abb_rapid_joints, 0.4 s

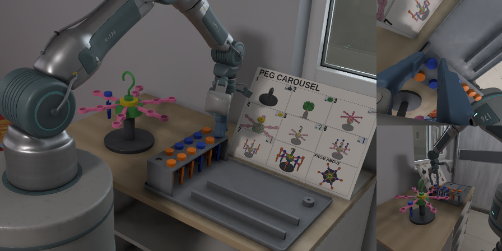R joints 18 53 83 -5 52 -119, 605 -201 115, -14 -3 -99, -96 -25 15, 33. Torso joints 243. Base. Camera -744 -704 835, 82 37 -44, 43 -90 3
MoveAbsJ [17.6,52.7,82.9,-5.0,51.8,-118.9], vmax, fine, tool0;
g_MoveTo 32.7;
Set_torso [242.9];
Set_base [0.0,0.0,0.0];

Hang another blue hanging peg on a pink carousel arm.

MoveAbsJ [17.6,53.6,82.6,-5.1,51.1,-118.8], vmax, fine, tool0;
